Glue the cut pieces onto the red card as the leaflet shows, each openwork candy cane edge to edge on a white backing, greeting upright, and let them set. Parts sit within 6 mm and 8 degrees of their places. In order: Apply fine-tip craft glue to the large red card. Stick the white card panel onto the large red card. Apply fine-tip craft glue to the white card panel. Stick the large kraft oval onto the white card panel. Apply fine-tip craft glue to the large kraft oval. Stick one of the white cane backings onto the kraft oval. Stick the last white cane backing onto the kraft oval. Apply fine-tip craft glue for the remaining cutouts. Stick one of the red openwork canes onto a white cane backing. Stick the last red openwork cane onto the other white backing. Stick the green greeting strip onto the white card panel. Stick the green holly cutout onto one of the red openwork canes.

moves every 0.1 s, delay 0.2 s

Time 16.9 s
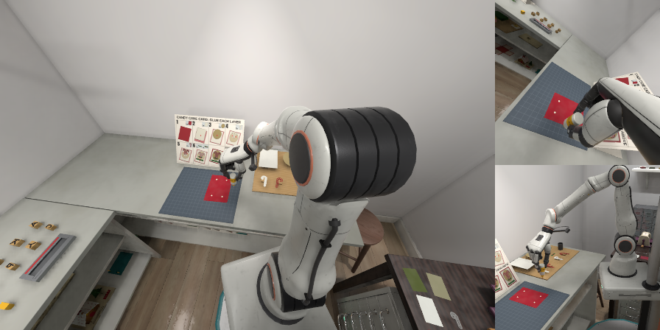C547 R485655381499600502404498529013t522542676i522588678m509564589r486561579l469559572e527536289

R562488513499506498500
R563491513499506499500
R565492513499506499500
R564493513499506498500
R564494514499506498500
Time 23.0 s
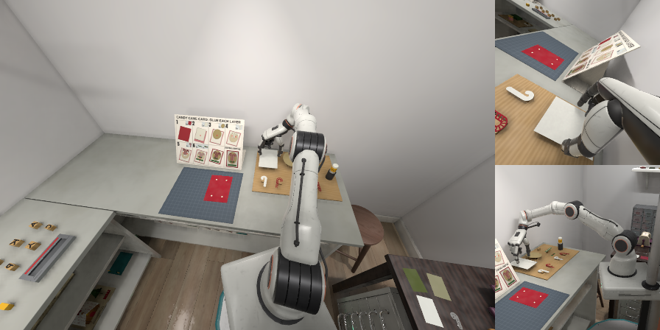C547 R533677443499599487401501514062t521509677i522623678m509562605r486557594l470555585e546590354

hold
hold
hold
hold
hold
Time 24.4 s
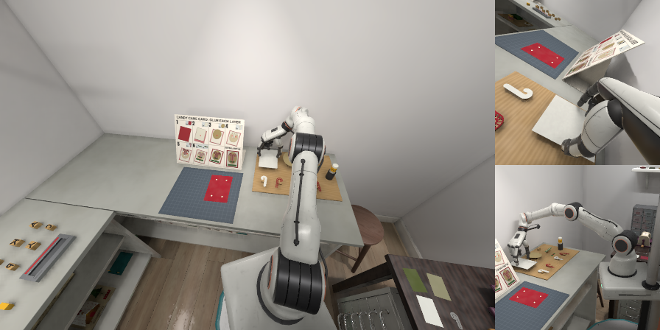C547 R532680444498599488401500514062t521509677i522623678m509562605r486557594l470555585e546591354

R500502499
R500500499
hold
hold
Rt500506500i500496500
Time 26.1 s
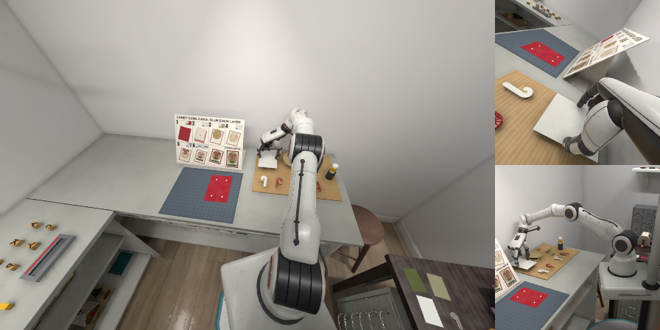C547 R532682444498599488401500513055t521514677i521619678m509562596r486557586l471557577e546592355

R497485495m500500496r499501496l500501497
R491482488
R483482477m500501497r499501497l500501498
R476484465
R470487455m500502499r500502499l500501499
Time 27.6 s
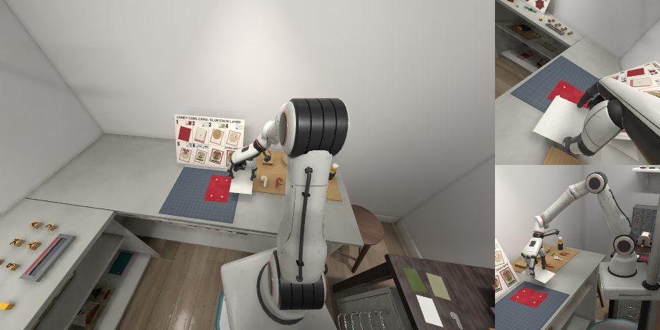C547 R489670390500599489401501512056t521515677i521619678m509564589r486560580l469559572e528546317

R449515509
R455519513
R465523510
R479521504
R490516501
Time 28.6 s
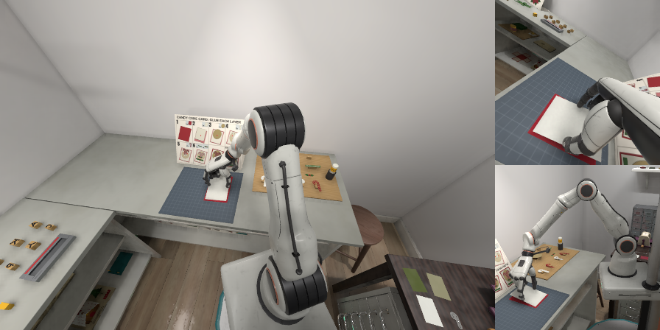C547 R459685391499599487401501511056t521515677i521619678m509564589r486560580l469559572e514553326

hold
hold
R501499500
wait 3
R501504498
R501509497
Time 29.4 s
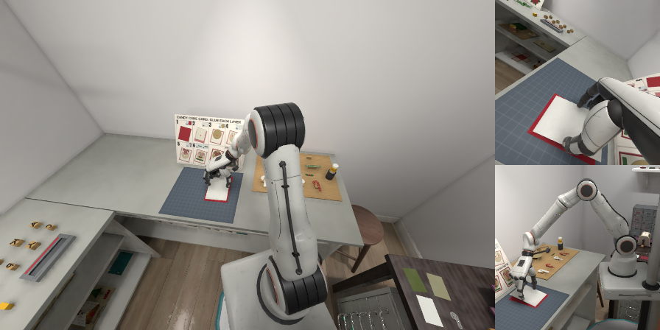C547 R459685391499599488401500511056t521515677i521619678m509564589r486560580l469559572e514553326

R500509498
R500505499
hold
R501500499
hold
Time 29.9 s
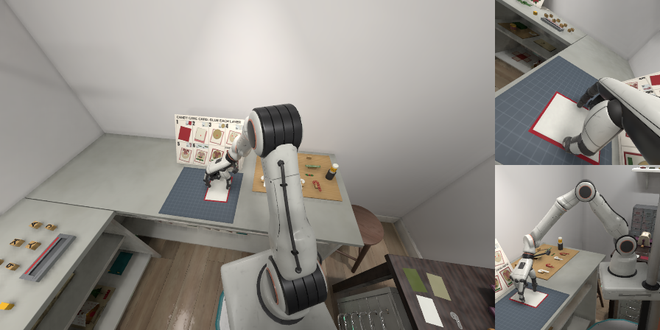C547 R459688391499599487401500511056t521515677i521620678m509564589r486560580l469559572e514554328

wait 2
Rt501507500r499501499
R501499499t501504500i501496500m500499503r500500502l501499502
Rt500498500i500501500m500499508r500499505l501498505
Rt500494500i500505500m500498514r500499509l502496508
Rt500493500i500506500m500498511r500498506l501497509
Rm500500508r500499503
Rr500500503l500500504
Rr500500503
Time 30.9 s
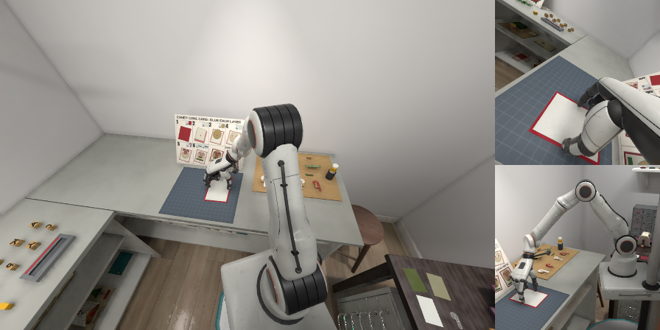C547 R459688390499599488401500511061t521510677i521624678m509561603r486559588l470555580e514554327

Rr500500503
Rr500500502
Rr500499502
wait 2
R500493500r500500501
R502485500
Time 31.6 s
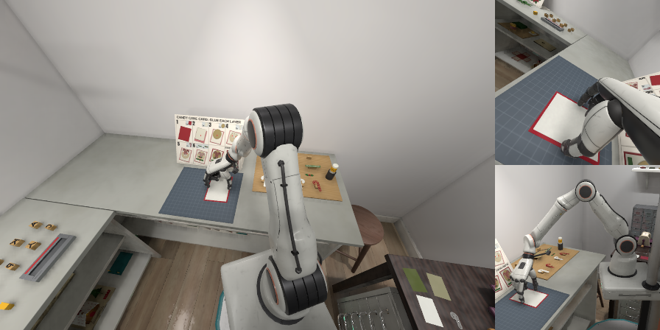C547 R459688390499599488401500511065t521507677i522625678m509562606r486558593l470555584e514554327

R509473501501503500500
R520464501500508500500t500502500i500498500
R536460503500515500500t500508500i500492500
R550465504501521500500t500511500i500489500
R559469506501525500500t500511500i500489500
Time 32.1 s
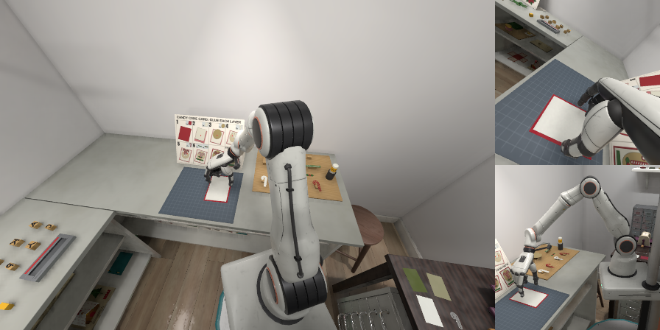C547 R463677391498599489401500517065t521508677i522625678m509562606r486557594l470555584e517549320

R563474506500526499500t500510500i500488500
R564480506500526498500t500509500i500488500
R566483506501527498500t500509500i500489500
R566485506501528498500t500509500i500494500
R567487507500528497500t500501499i500496499m500500499r500500499
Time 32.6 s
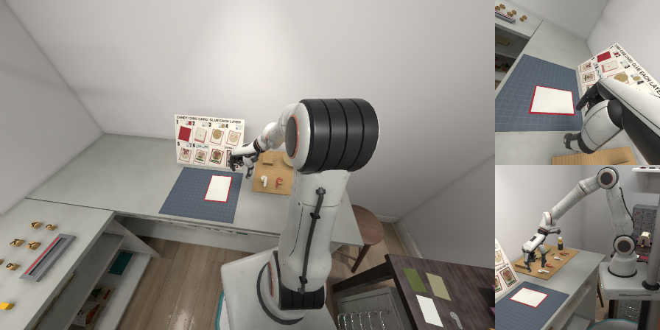C547 R493662395493599492419499559040t522523677i522607678m509562606r486557594l470555585e528539301

R566489507500528496500t500505499i500492499m500500496r500500496l500501497
R567491507500528496500t500499500i499500500m499500500r500499500l501500500
R566492506500528497500t500504500i500498500m499500500r499500500l501500500
R566493507500528497500t500501500i500504500m500500502r500500502l500499502
R566494507500528496500t500501500m500500501l500500501
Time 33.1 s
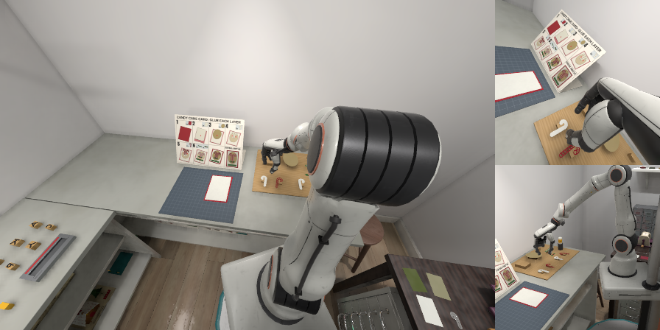C547 R529655399492600497460499592027t521531676i522597678m509562603r486557592l470556583e532536288

R567495508500528496500r500500501
R563497507500527496500
R557498506500524496500
R551498506500522496500
R547499506499520497500
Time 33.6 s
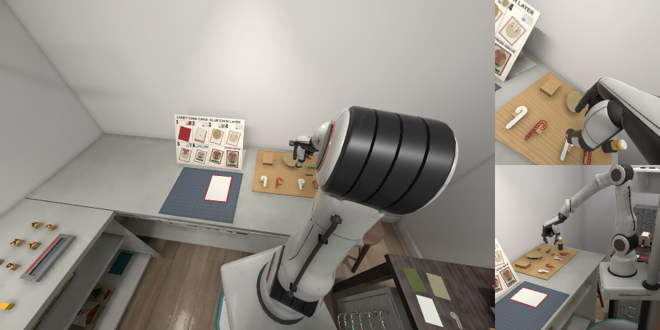C547 R564652403493600501511500599028t522532676i522601678m509562605r486557594l470556585e534536288

R544501505499519497500
R542502505500518497500
R541503505500517497500
R542504505499518497500
R544505505499519497500
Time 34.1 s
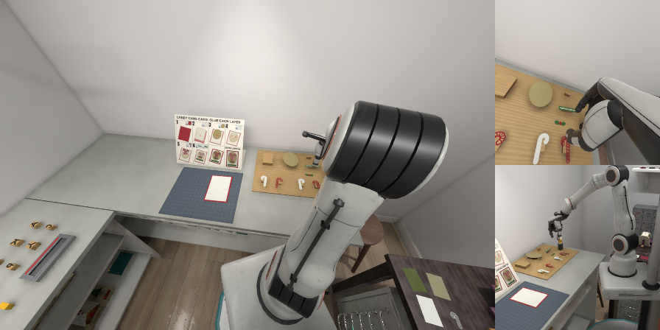C547 R590652406496600502547501588028t522532676i522601678m509562605r486557594l470556585e539538294

R545507505499519497500
R541511505499518498500
R534513504499515498500
R522513502500509497500
R510510501500504498500
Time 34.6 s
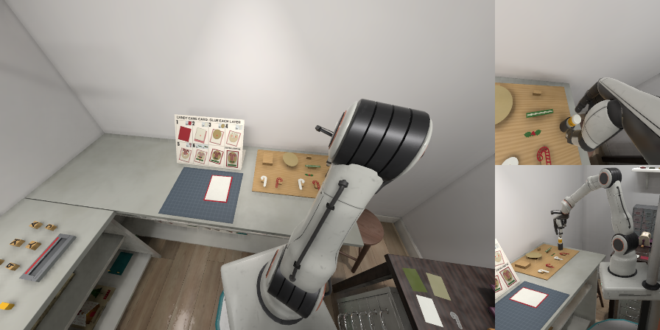C547 R612656409498600501574501567028t522532676i522601678m509562605r486557594l470556585e546542304

R503506500
hold
hold
R499499499500500499500
hold
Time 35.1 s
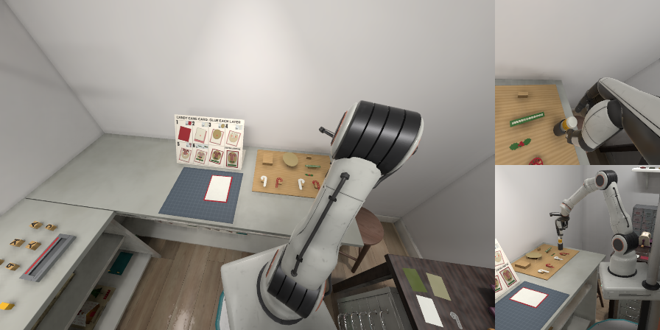C547 R619660410499600500580501560028t522532676i522601678m509562605r486557594l470556585e549545309

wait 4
R499499499
hold
hold
hold
R501504499
R502509499
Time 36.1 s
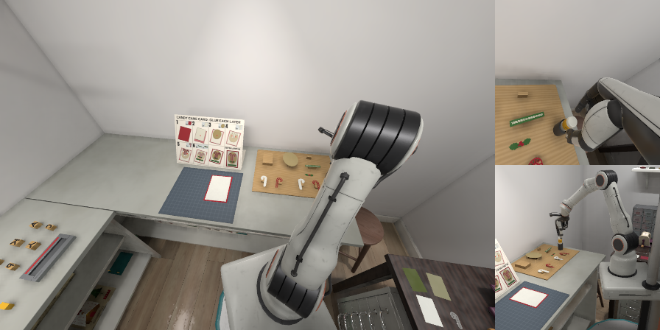C547 R619660410500600500580500560028t522532676i522601678m509562605r486557594l470556585e549545309

R503515499
R502519499500500499500
R500517499
R499510500t500502500i500499500
R499504499t500508500i500493500
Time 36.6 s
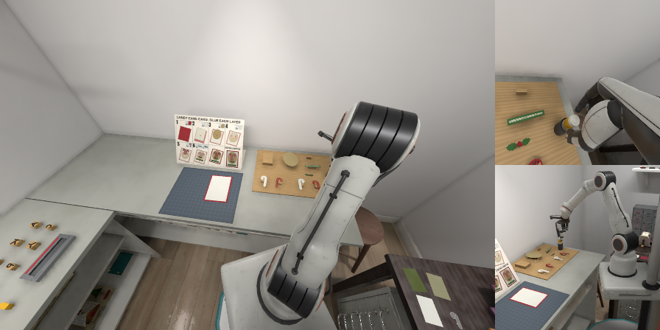C547 R620667410500600500580500560028t522532676i522601678m509562605r486557594l470556585e551547312

Rt500511500i500490500
Rt500511500i500489500
R500498500t500509500i500489500
Rt500500499i500499499m500500499r500500499l500500499
Rt500503498i500497498m500500496r500501496l500500497
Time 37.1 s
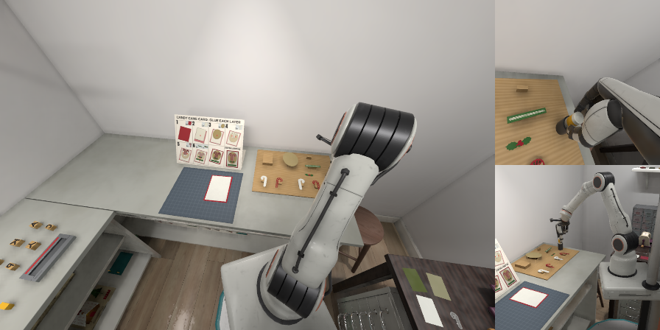C547 R620670410500600500580500560013t522542676i522592678m509562605r486557594l470556585e552548313

Rt501507497i501495497m500500495r500500496l501501496
R500498499m500500495r500500496l501501496
R500493499t501508499i501494499m500500496r500500496l501501496
R500485499m500500496r500500496
R499474499m500500496r500501496l501501497
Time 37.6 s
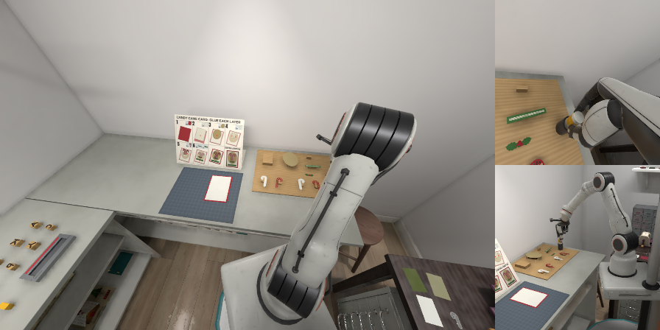C547 R620670410500600500580500560012t522543676i522590677m509562600r486557590l470556581e552548313

R498466499t500508498i500492498m500500496r500501496l500501497
R491465499i500491498m500500496r500501496l500501497
R480471499m500500496r500501496l500501497
R463476498t501508498m500500496l500501497
R449480498m500501497r499502498
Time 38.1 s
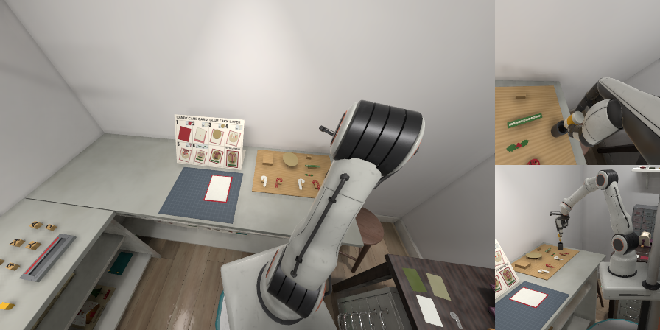C547 R619657410501600501580499560011t521544676i522590678m509562594r486558583l470558575e548544307

R440484497
R436488497499500501500
R435492497m500501499r500502499
R434494497
R435497497
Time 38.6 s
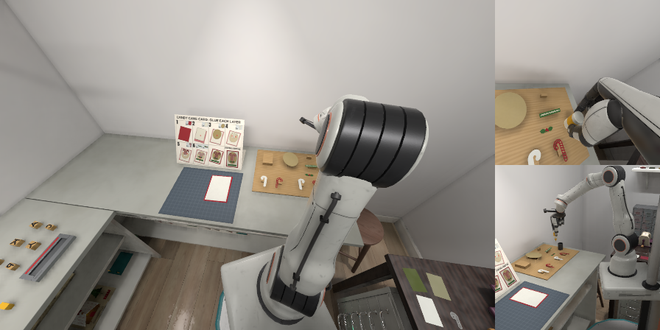C547 R592646409501600501580498560012t522544676i522590678m509563590r486560580l469559573e536538296

R434498497
R434500497
R433501498
R434503497
R435503497
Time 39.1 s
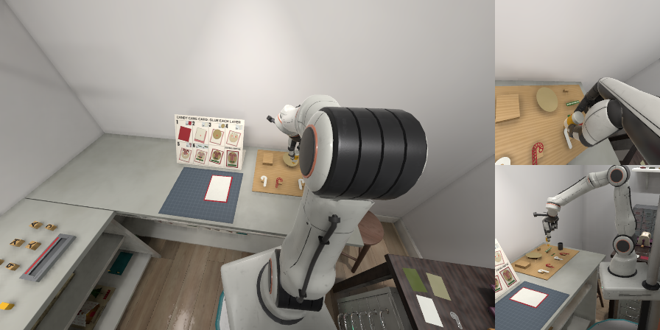C547 R557644408502600501580498560012t522544676i522590678m509564589r486561580l469559572e529536290

R435504497
R434506497
R434508497
R435509498
R436511498
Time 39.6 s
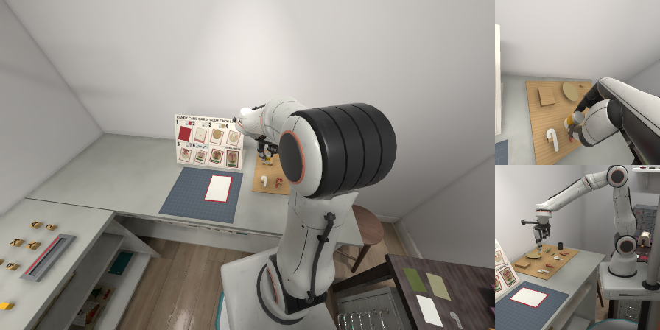C547 R521646406501600501580498560012t522544676i522590678m509564589r486561580l469559572e523537292

R435513497
R437515497499500501500
R438517497
R441522498499499501500
R448525498
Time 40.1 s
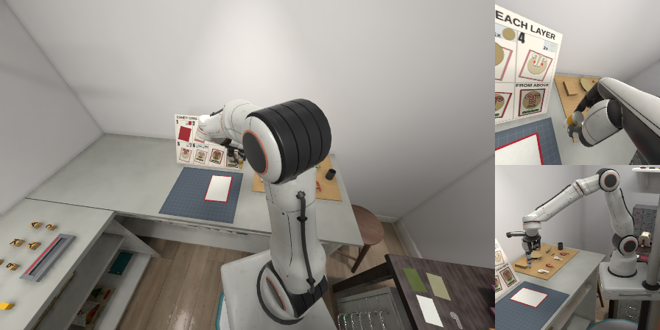C547 R487652405501600501580498560012t522544676i522590678m509564589r486561580l469559572e511541302

R460528498
R474526498t499508498
R486521499
R495513500
R500506500
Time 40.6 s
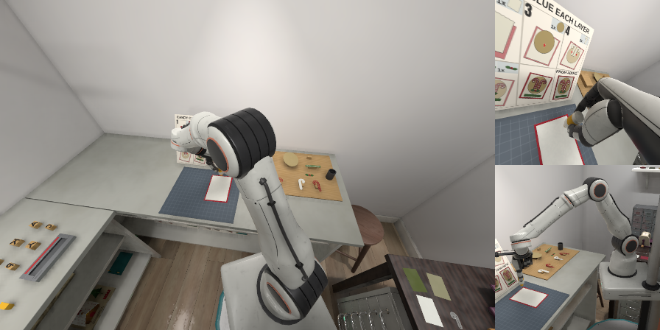C547 R462665404502600500580499560012t522544676i522590678m509564589r486561580l469559572e496550312

hold
hold
hold
hold
hold
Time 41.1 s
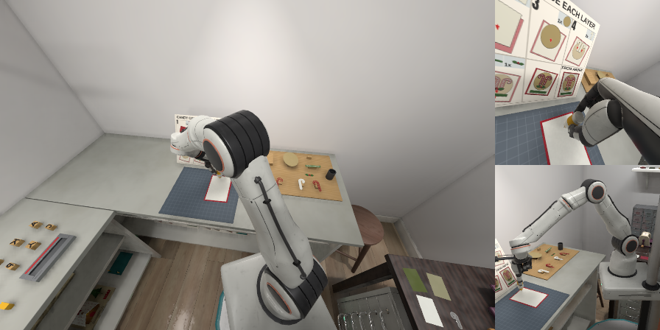C547 R460669404501600500580500560012t521544676i522590678m509564589r486561580l469559572e494552313

R502499499
hold
R502499500
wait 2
R502503500
R503506501
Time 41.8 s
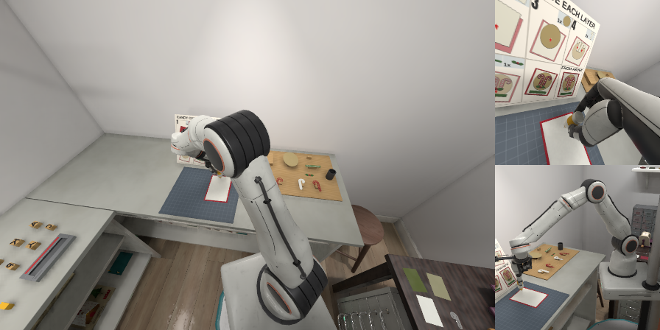C547 R460669404501600500580500560012t520544676i522590678m509564589r486561580l469559572e495552313

R502508501
R501506500
R501500499
R499494497
R486493483t501508498
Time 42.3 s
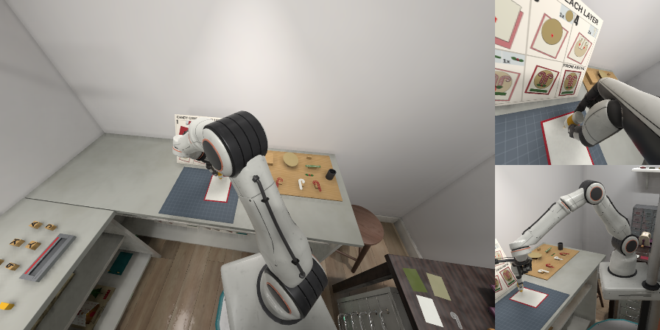C547 R461673404501600499580500560012t520544676i522590678m509564589r486561580l469559572e494553314

R474497471
R480503478
R493506492
R501501499
R503494496
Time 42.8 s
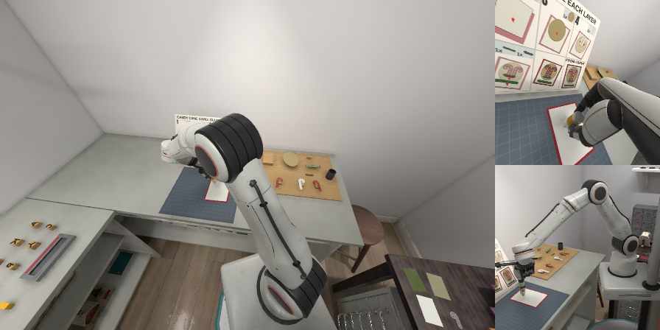C547 R453672396501600500580499560012t521544676i522590678m509564589r486561580l469559572e491552311

R512493479
R520498465
R517502473
R507505490
R501501499
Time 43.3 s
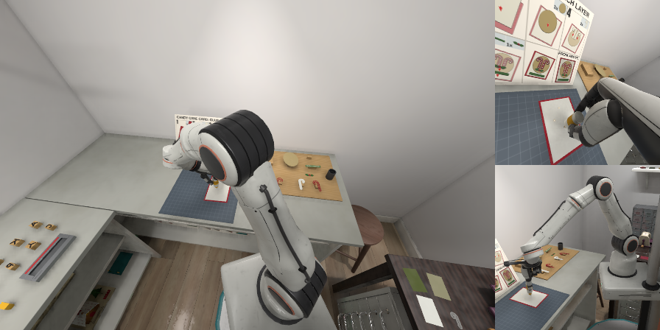C547 R457671388500600500580500560012t521544676i522590678m509564589r486561580l469559572e495548306

R503495503
R517493516
R529498528
R523503522
R508505508
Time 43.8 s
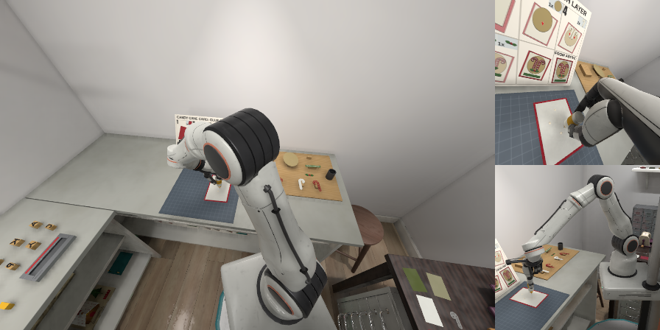C547 R461671389501600500580499560012t521544676i522590678m509564589r486561580l469559572e497547306

R501498500
R500490499
R501491499
hold
hold
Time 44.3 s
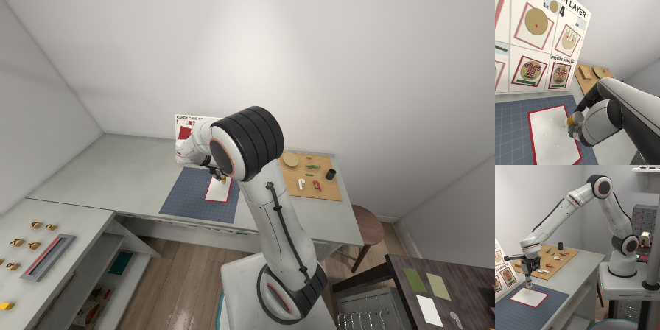C547 R467670395500600500580500560012t521544676i522590678m509564589r486561580l469559572e499547307

hold
R502494500
R505488500
R514479501
R525473502
R540471503
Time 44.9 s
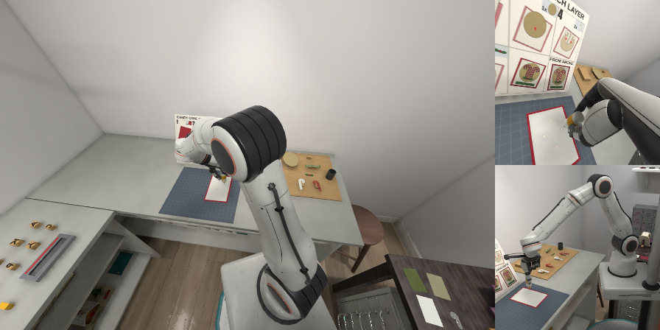C547 R467669395501600500580500560012t521544676i522590678m509564589r486561580l469559572e500546306

R552473504
R559477505
R561481505
R562485505
R562487505
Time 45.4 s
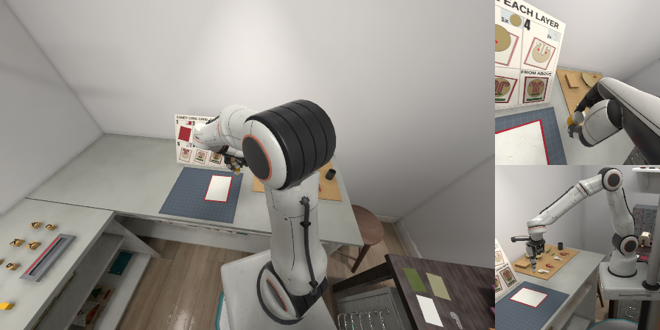C547 R489654397500600499580500560012t521544676i522590678m509564589r486561580l469559572e514539297

R563489506
R564491506
R564493505
R564493505
R563495506
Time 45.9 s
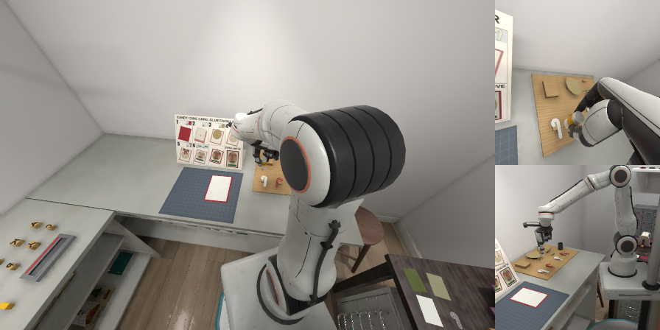C547 R523648400499600499580501561012t521544676i522590678m509564589r486561580l469559572e524536288

R564496506
R563497506
R564498506
R563500505
R564502506501501499500
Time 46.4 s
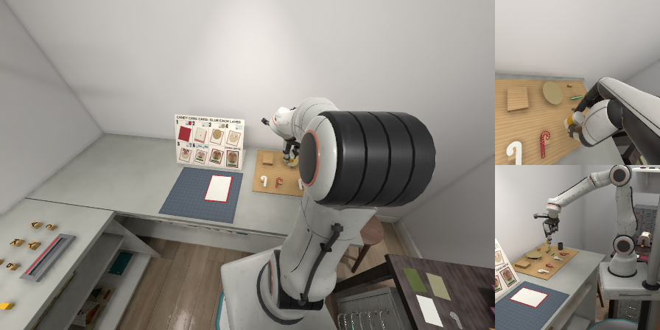C547 R557646404499600499580501561012t521544676i522590678m509564589r486561580l469559572e529536288

R564503506
R564505506
R562507506
R561510506
R556514505
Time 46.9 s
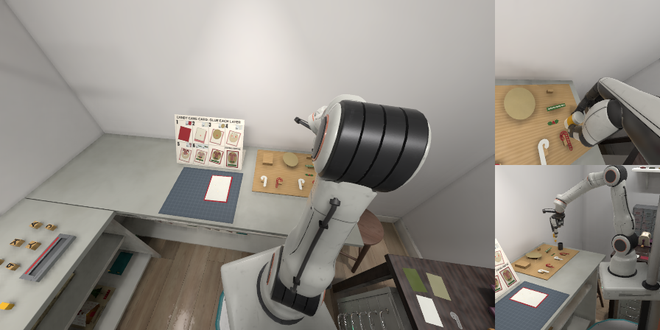C547 R592647407499600499580502560012t521544676i522590678m509564589r486561580l469559572e537538296

R547518504
R533522502
R518525501
R507529501
R501531500
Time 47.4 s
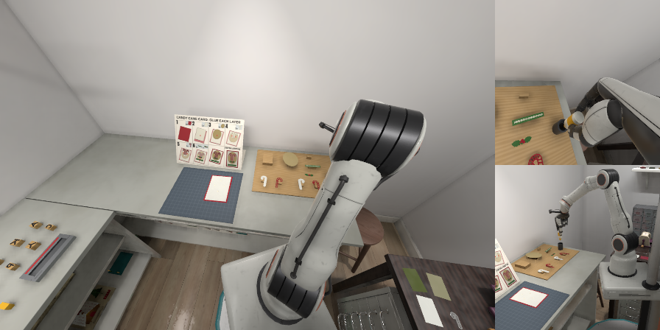C547 R618656409499600498580502560012t521544676i522590678m509564589r486561580l469559572e548544307

R498525500501500499500
R498515500t501506499i501493498
R499507499t500502500i500498500
Rt500499500i500501500
Ri500502500
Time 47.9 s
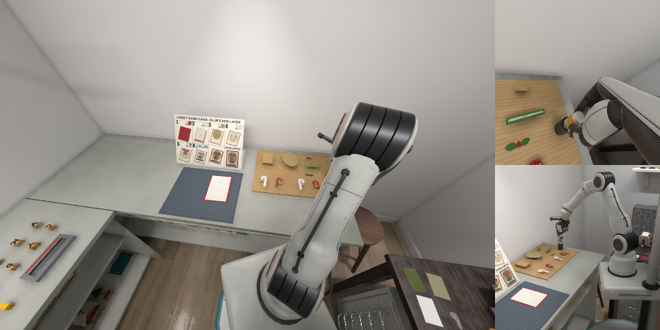C547 R620669410500600499580500560012t521543676i522590678m509564589r486561580l469559572e552547313

Rt500499500i500502500
Rt500498500i500503500
Rt500495500i500504500m500499502r500499502l500499502
R499499499i500504500m500500503r500500505
Rm500498509r500497508l501497507
